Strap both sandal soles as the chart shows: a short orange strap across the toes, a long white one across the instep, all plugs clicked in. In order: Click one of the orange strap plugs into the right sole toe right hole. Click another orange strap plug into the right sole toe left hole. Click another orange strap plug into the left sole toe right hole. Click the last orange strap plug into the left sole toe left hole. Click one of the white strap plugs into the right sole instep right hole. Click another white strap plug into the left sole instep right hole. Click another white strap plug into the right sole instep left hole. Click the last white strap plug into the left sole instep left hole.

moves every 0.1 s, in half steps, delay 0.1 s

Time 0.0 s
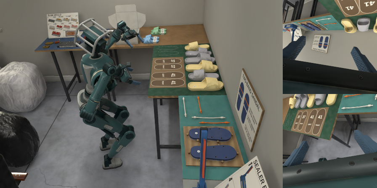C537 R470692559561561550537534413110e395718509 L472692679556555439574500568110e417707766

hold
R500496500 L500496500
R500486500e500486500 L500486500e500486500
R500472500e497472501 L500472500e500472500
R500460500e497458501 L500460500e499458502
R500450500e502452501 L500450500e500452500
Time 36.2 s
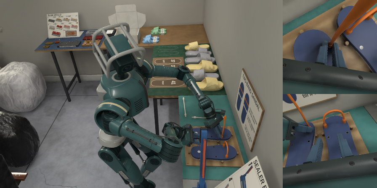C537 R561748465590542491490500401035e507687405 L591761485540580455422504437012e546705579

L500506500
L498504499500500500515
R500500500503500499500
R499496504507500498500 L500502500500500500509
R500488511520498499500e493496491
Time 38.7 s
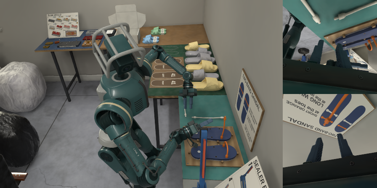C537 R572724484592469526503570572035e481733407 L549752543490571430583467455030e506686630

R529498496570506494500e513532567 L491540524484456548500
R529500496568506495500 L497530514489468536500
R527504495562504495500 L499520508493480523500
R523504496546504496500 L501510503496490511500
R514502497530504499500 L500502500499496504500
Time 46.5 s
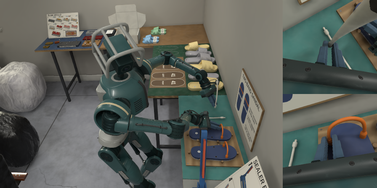C537 R594760501591540490489500401012e519700447 L594749542536582455422500437011e523695619

R501504503
R501496503
R501490503
R500488500
hold
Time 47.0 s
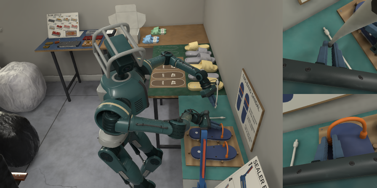C537 R594759502590542491490500401012e519699446 L595749542536582455422500437011e523695619

hold
hold
R500502500
R500504500500500500506
R500506500
R500506500500500500519
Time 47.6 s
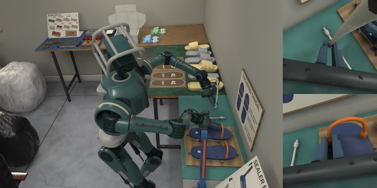C537 R594759502590542491490500401013e519699446 L595749542536582455422500437011e523695619

R500504500
hold
hold
R500500500500500500504 L499500497
L497500490
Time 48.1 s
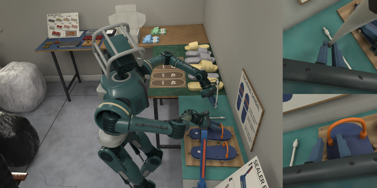C537 R594759502590542491490500401035e519700446 L595749542536582455422500437011e523695619

R498500499 L491500478
R487496495 L483498453500502500500
R473488488 L475498429501504498500
R452480475 L470498410501504498500e536514462
R433476462 L467498400498504499500e541516453
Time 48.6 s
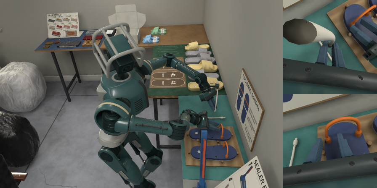C537 R589758500590542491490500401035e519699443 L591749530536582455421501439011e526697615

R426476447 L468496398498504499500
R427480432 L469498399500506500500
R431484421 L472496398500506500500
R435488416498500499500e476476421 L473498396498504499500
R439490411e471474423 L475500397498504499500
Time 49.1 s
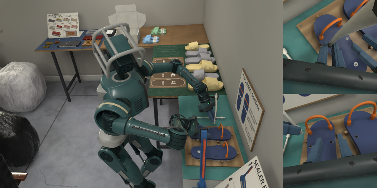C537 R570752483590543491490500401035e516693425 L583748503534581453418501442011e537703600

R442492410e464476420 L475502397498506499500
R445494407 L476506397
R448494406e437496406 L477506395501504498500
R448494404e416510398 L478510398501506498500
R451494403e394520396 L478514398499508497500
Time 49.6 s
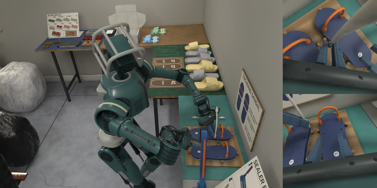C537 R555750459590543491490500401035e505688402 L578750475533581451416501446011e545708577

R456492407e379522406 L482522406498508499500
R459492414499500497500e383512424 L484528417498506499500
R471494436e412500450 L488528440498506499500
R481494459e438498471 L492522463
R492498482e469502486 L497512484
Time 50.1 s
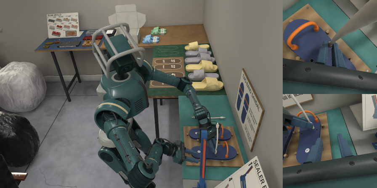C537 R545748438590542491490500401035e477690380 L574756454530580449413502451011e546712556

R498500495
hold
hold
hold
hold
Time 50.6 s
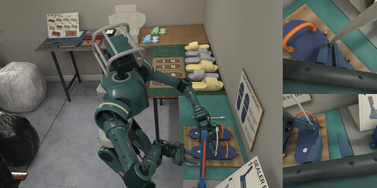C537 R545748436590542491490500401035e473691378 L574757453530580448413501451012e546713554

hold
hold
hold
hold
hold
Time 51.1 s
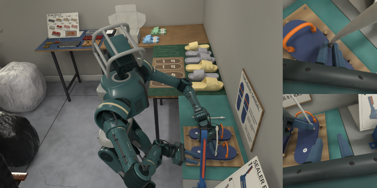C537 R545748436590542491490500401035e473691378 L574757453530580448413501451012e546713554

hold
hold
hold
hold
hold
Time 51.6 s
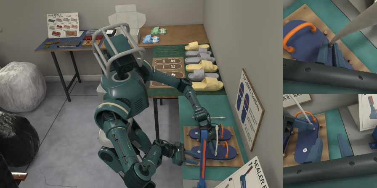C537 R545748436590542491490500401035e473691378 L574757453530580448413501451012e546713554

hold
hold
L504502501
L506506500
L506508500
